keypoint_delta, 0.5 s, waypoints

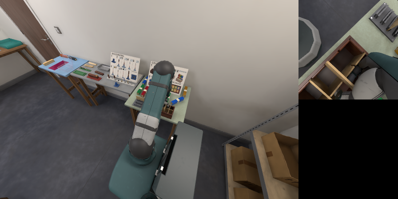R 167 790 560, 55 80 -25, -74 60 29, 5, tips 24 31 122, 19 58 107, 6 43 74. Base. Head -64 50. Camera 855, 0 77 64, 100 0 0

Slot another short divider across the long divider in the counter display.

R498487500497503501503497499t499503499i500501500m500500500 B499500500
